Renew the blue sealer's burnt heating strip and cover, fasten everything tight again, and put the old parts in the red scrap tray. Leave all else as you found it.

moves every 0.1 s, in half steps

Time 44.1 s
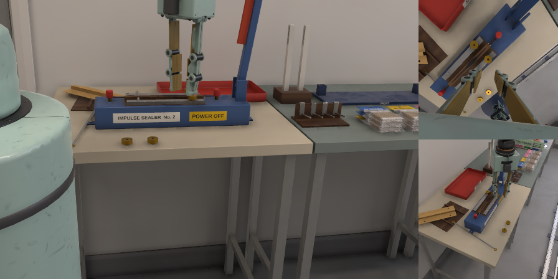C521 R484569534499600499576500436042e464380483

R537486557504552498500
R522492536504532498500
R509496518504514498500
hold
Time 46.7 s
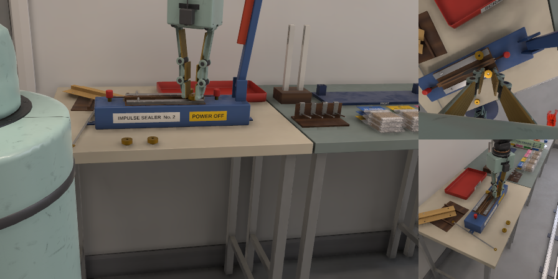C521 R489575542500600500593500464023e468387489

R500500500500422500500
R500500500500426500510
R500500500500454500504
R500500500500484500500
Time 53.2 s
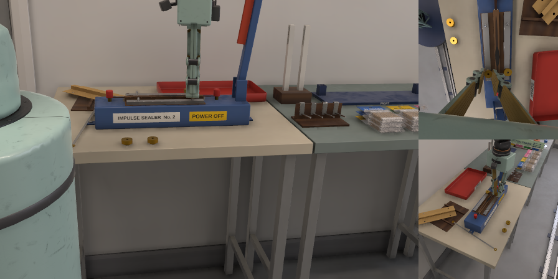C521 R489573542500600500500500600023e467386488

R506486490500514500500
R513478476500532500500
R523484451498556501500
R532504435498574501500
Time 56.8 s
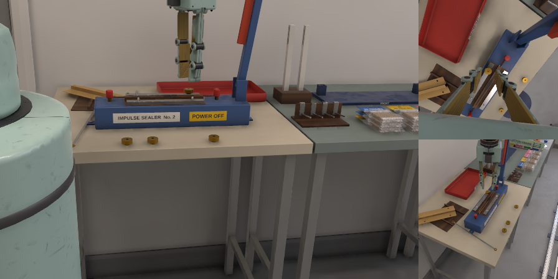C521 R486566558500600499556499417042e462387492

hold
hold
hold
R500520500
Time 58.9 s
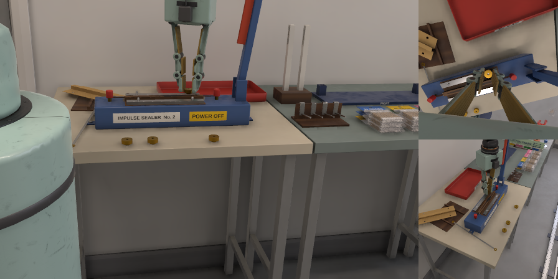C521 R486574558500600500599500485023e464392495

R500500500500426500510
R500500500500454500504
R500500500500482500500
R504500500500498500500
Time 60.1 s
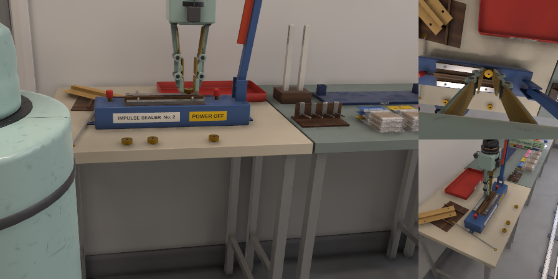C521 R486574557500600501598500520028e463392496

R509500522
R521500461
R520500423
R507500434
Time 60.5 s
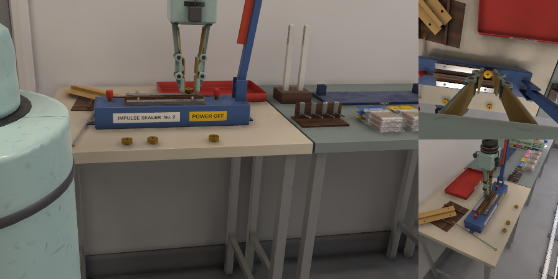C521 R487574556500600500598500521028e465391495

R489500478
R477500538
R481498574
R493500563
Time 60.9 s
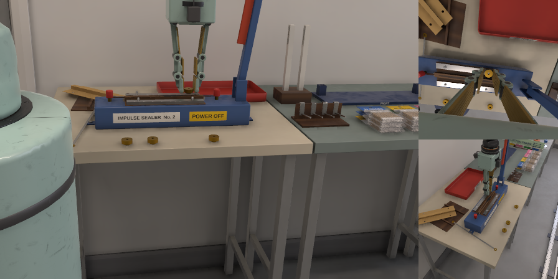C521 R486574560500600501598499520028e463392496

R509500522
R522500463
R519500426
R506500435
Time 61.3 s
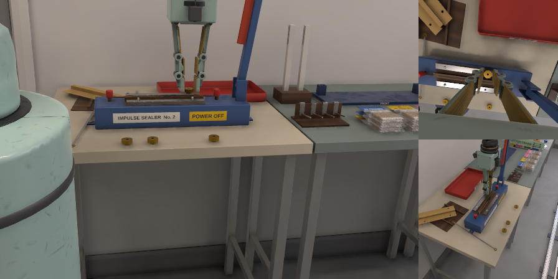C521 R487574556500600500598500521028e465391494

R488500477
R478500537
R482498576
R493500566
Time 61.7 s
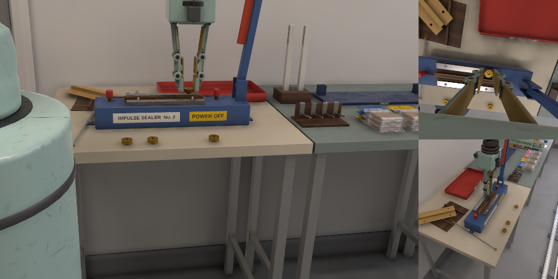C521 R486574560500600501598500520028e463392496

R509502522
R522500463
R519500426
R507500434
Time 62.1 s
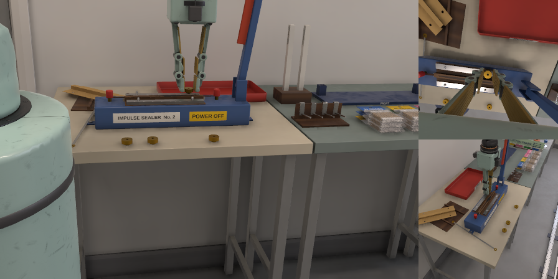C521 R487574556500600500598500521028e465391494

R490500476
R478500537
R480498577
R493500566
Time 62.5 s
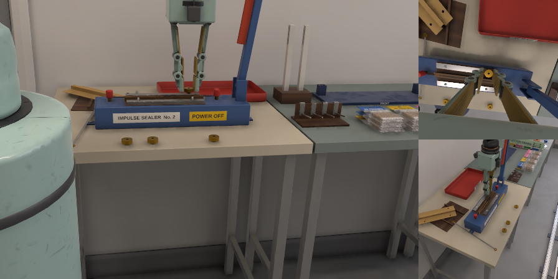C521 R485574560500600501598500520028e463392496

R509500522
R520500468
R517500436
R505498442
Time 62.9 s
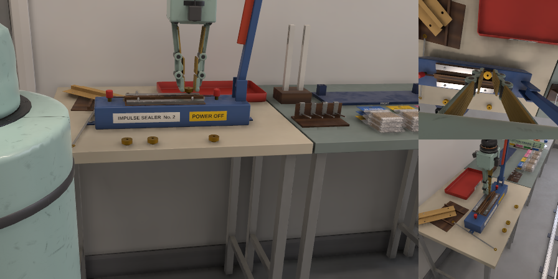C521 R487574557500600500598500521028e464391495

R490500476
R486500512
R491500527
R496500524
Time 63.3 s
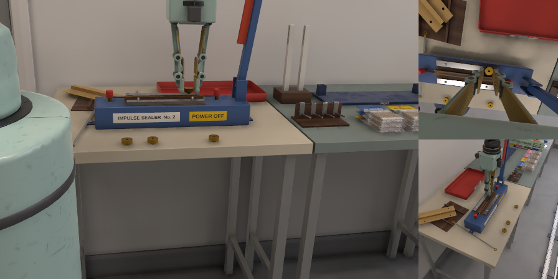C521 R486574556500600501598500520028e464391494

R502500513498500501484
hold
hold
hold
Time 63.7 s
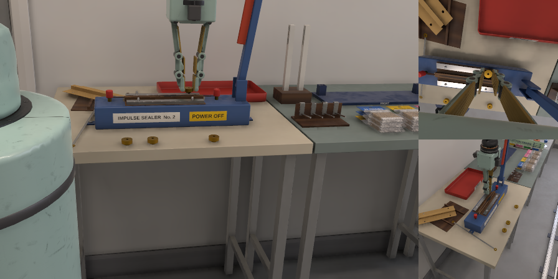C521 R486574558500600500598500520023e464392495

R500502500500494500500
R500502500500464500500
R500502500500434500500
R500502500500420500500
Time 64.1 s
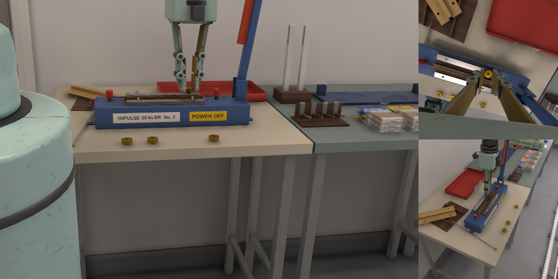C521 R486574558500600500590500544023e464392495

R500502500500418500500
R500502500500416500500
R500502500500416500500
R500502500500418500500
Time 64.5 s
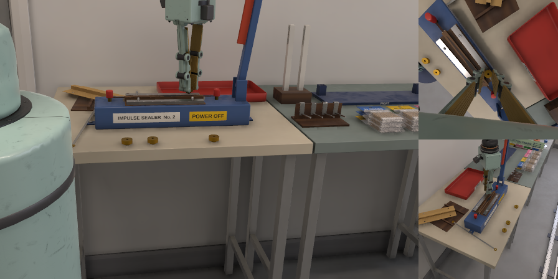C521 R486574558500600500554500584023e464392495

R500502500500418500500
R500500500500426500500
R500496500501458502500
R500494500
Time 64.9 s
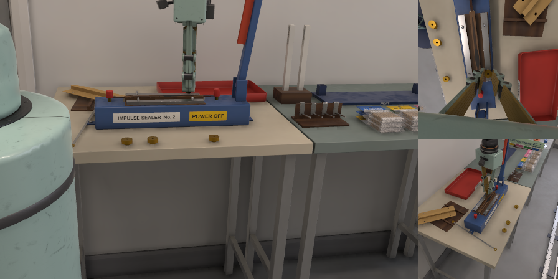C521 R486573558500600500500500600023e464391495

hold
R500498500500500500500
hold
hold
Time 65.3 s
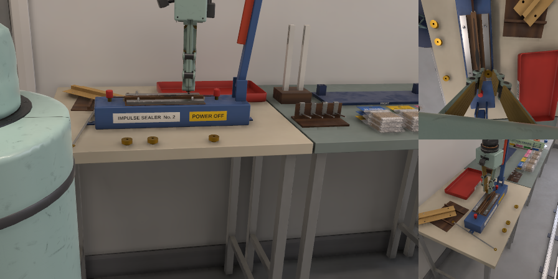C521 R486573558500600500499500600023e464391495

R500490487
R502482468500498500500
R503484434500496500500
R505494415500494500500
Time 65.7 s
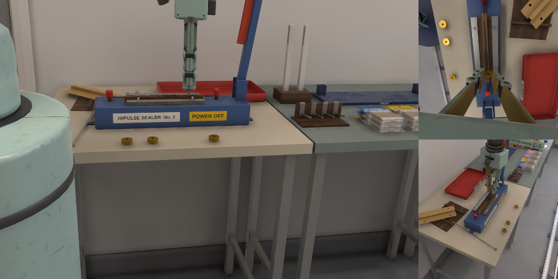C521 R487570548500600501497499600023e464387490

R505506402498494501500
R506512399496494500500
R506524399496494500500
R506534403496494500500
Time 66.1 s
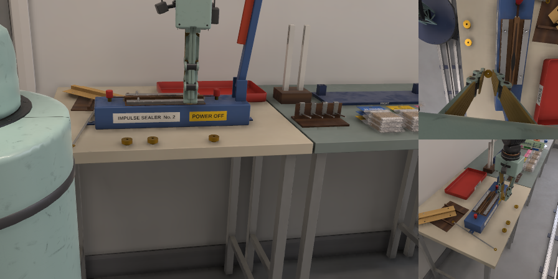C521 R488574527500600502493498600023e468381483

R505544406496496500500
R503554416496496500500
R502562441
R500564469497498499500
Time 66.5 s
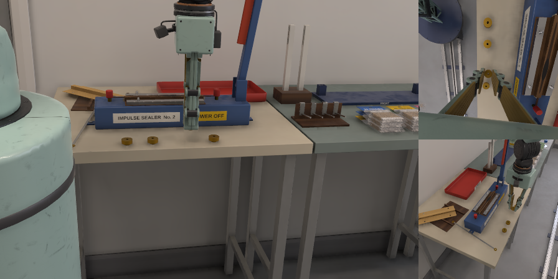C521 R490586512500600501490499600023e476386484

R499550489
R501530497500500500513
R501512502
hold
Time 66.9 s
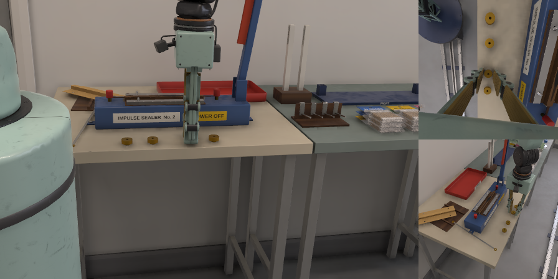C521 R490592511500600500490500599036e478392489

R500500500
hold
hold
hold
R500478500
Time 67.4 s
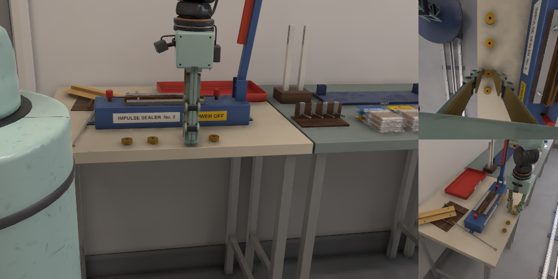C521 R490592511500600500490500599036e479392489

R496456504500498500490
R483436524500496500500
R469432551500494500500
R457436570498494501500
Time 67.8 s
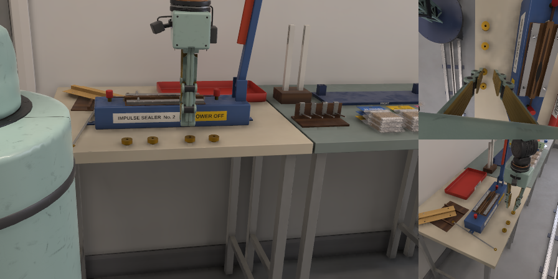C521 R486580516500600501488499599026e471383484

R450446580498492501500
R450464585500490500500
R452478579501490502500
R463490561
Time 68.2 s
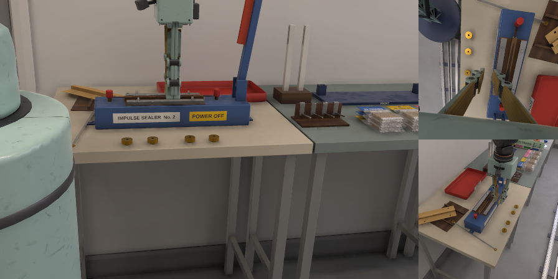C521 R476571533501600499481501598026e459380486

R475498539503496501500
R488500517
hold
R500500500
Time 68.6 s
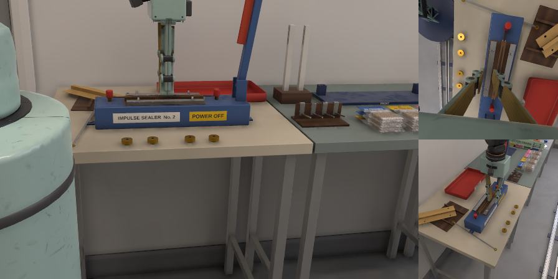C521 R472571538501600500480501598026e456381488

R500500500501500502500
R500500500
hold
hold
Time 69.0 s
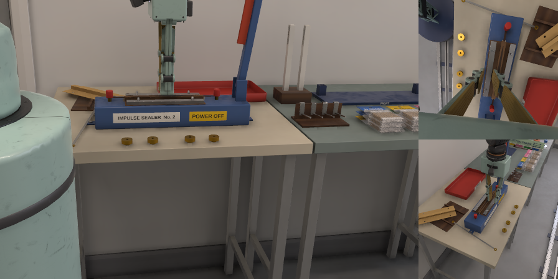C521 R472571538500600500479500598026e456381487

R500512500
R500522500
R500526500
R500518500
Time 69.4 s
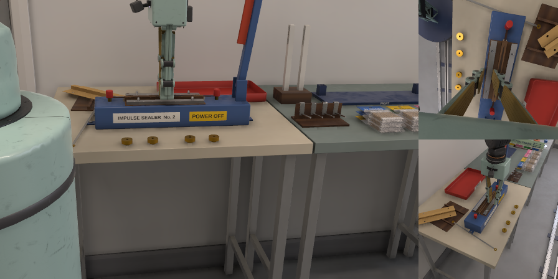C521 R472574538500600500479500598026e457383490

R499512503
R499508503
R499510503497500499500
R501514502496500500500
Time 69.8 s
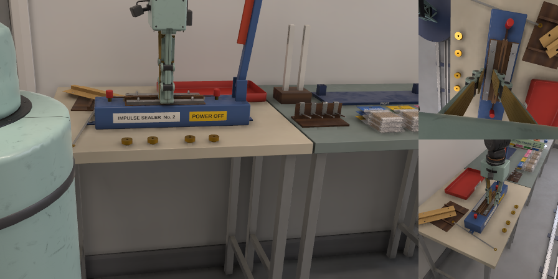C521 R472577538500600499480501598026e457385492

R501514502496500500500
hold
hold
R498502501500500500483
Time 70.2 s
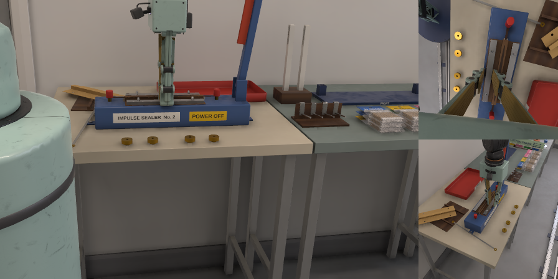C521 R472578539500600497480503598026e457387493

hold
hold
R500502500
R500502500
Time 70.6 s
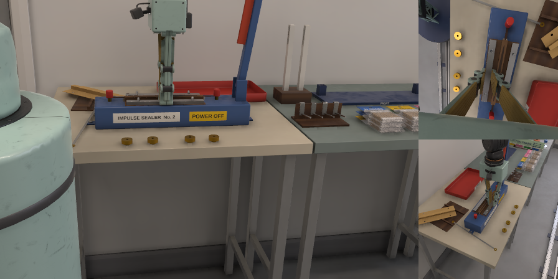C521 R472578539500600497480503598017e457387493

hold
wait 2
R499500503490500498500
R499498503483500497500
R499496503
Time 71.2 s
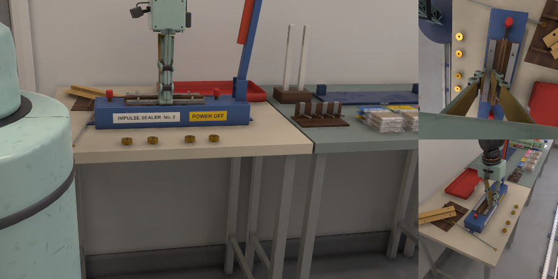C521 R472578539501600491480509598017e456388495

R502490499500500500500
R501476497510500502500
R502466495514500502500
R503470483512500501500
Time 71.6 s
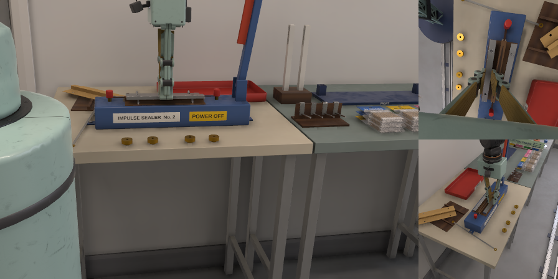C521 R472574539501600496480504598017e456384491

R506482468
R510506448501500502500
R515524430501500502500
R513552431503500501500
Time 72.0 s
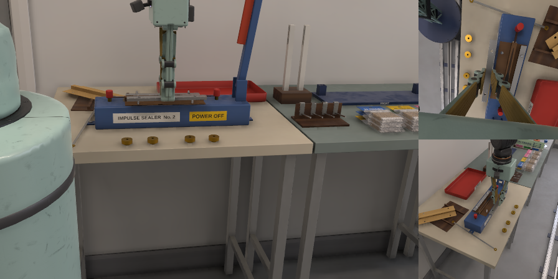C521 R474574529500600499480501598017e459381486

R509574446
R505580471500500500500
R503568487
R499546498
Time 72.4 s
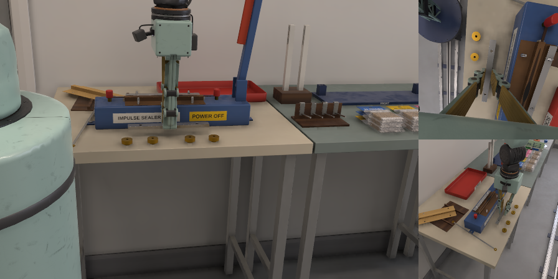C521 R476589521499600500480500598017e466390493

R498530501500500500513
hold
R500502500
hold
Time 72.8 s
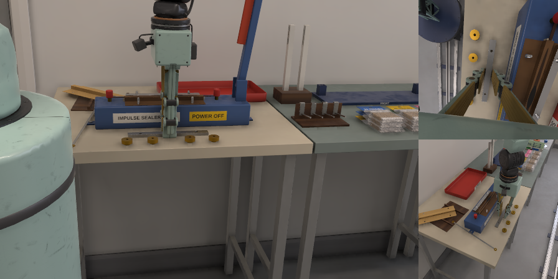C521 R476593521499600500480500598030e467394496

hold
hold
R501482502
R501458502
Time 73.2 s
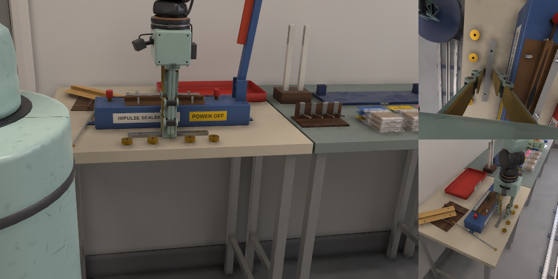C521 R476592521499600500480500598030e466393495

R499428503
R496414511500500500496
R494422541
R488444571
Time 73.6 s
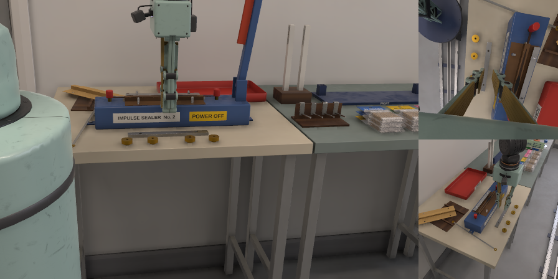C521 R475576525500600501480499598026e461381486

R483470596
R481484601
R482494598500500500500
R484496588
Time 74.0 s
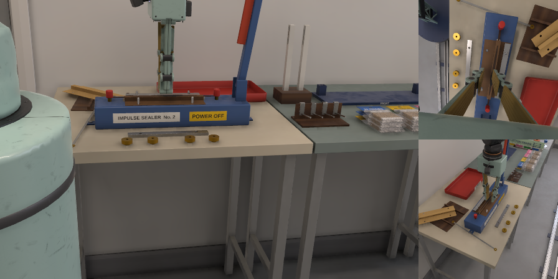C521 R471571545500600499480501598026e455383490

R486498567
R492500542
R495500518
hold
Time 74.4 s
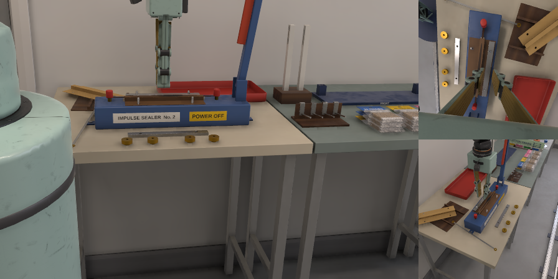C521 R469570555500600499480501598026e452387494

hold
hold
hold
hold
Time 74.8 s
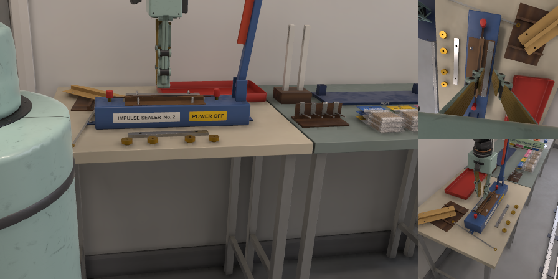C521 R469571555500600500480500598026e453386494

hold
R500512500
R500522500
R501526502
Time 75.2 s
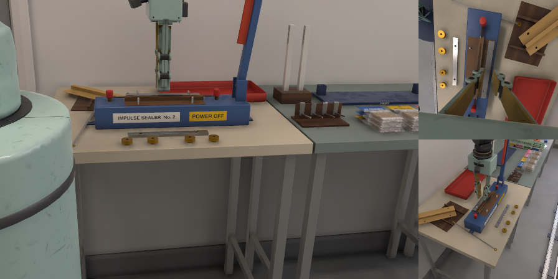C521 R469573555500600500480500598026e453388495

R502520499
R502512499
R501506497
R500510496503500501500
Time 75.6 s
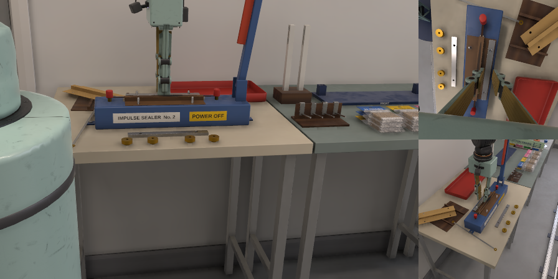C521 R469576555500600500480500598026e454390497

R501516497505500502500
R499512498504500500500
R499504498
hold
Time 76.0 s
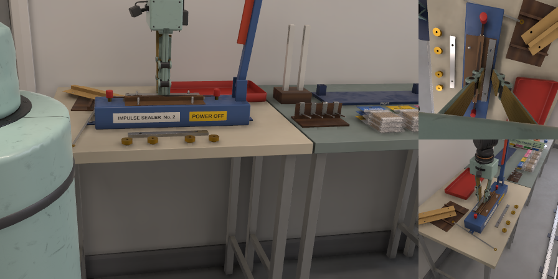C521 R469578554500600503480497598026e454390497

hold
R500502500500500500483
hold
hold
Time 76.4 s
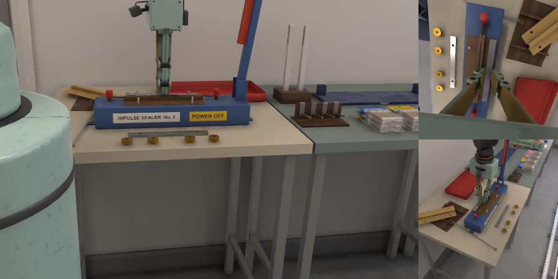C521 R469578554500600503480497598017e454390497

hold
R500502500
hold
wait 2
R500500500510500502500
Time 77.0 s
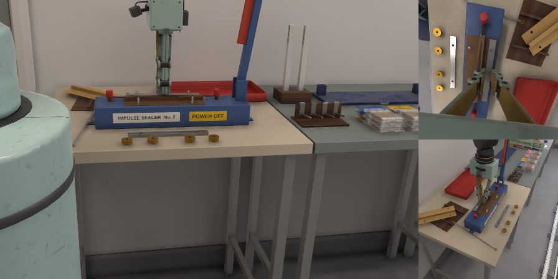C521 R469578554500600503480497598017e454390497

R499498498517500503500
R501494497
R500490500501500502500
R499478503491500500500
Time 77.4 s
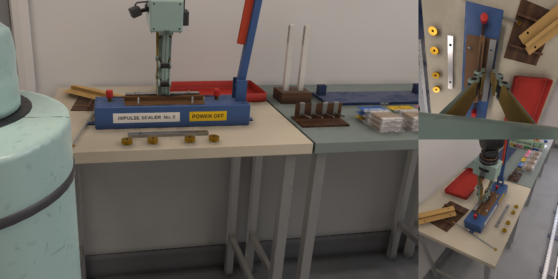C521 R469577554498599511480489597017e456387494

R503468505486500498500
R512470516489500496500
R527484531495500498500
R545500556497500499500
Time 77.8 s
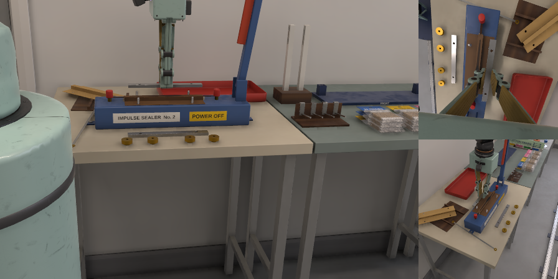C521 R472571557499600503480497598017e455387494

R561516575497500499500
R566542579497500499500
R557564570
R540580549504500496500
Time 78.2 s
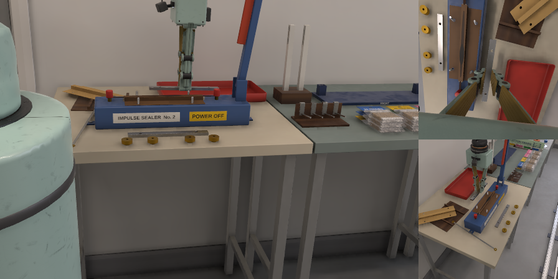C521 R484579573498600498480502598017e463402504

R522582527
R510564511
R501540502504500498513
R498516496
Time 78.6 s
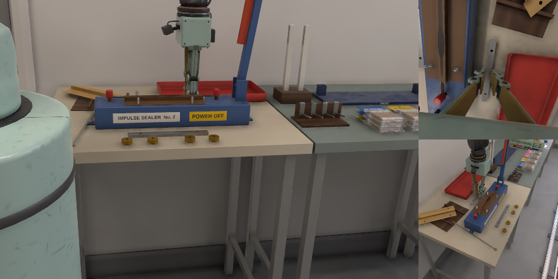C521 R487592576500600499480501598017e465413511

hold
R500500500
hold
hold
